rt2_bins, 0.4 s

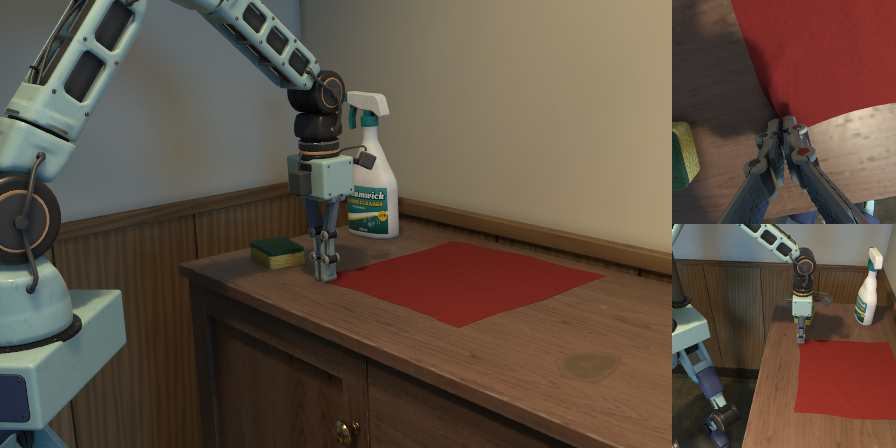R 348 392 20, 0 1 -100, 73 -68 0, 2. Camera 568 -978 429, -14 96 -24, 99 13 -5

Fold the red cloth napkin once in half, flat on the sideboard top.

0 99 127 140 128 128 128 247
